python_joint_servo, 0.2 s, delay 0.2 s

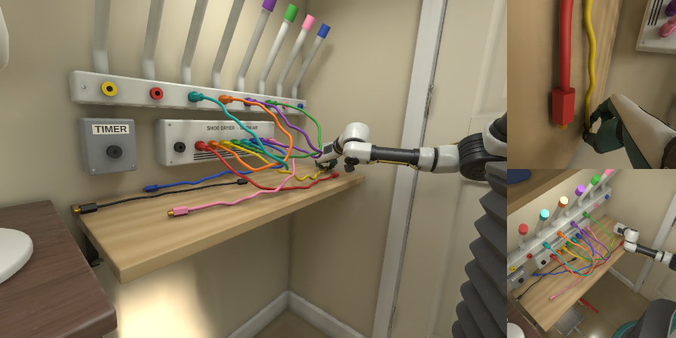R joints 8 43 90 -5 -54 -9, 480 -616 796, 0 -81 -59, 99 6 -9, 3, tips 16 35 124, 17 61 125, 7 45 63, -10 43 56, -22 42 51. Torso joints 255. Base. Camera 346 381 979, 41 -89 -20, -91 -42 3
arm.servo_j([0.136, 0.759, 1.573, -0.094, -0.950, -0.161])
arm.gripper.move(0.003)
arm.move_thumb(0.016, 0.035, 0.124)
arm.move_index(0.017, 0.061, 0.125)
arm.move_middle(0.007, 0.045, 0.063)
arm.move_ring(-0.010, 0.043, 0.056)
arm.move_little(-0.022, 0.042, 0.051)
torso.move(0.255)
base.move(0.000, 0.000, 0.000)

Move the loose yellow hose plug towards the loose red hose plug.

arm.gripper.move(0.011)
arm.move_thumb(0.016, 0.029, 0.125)
arm.move_index(0.015, 0.066, 0.125)
arm.move_ring(-0.011, 0.042, 0.056)
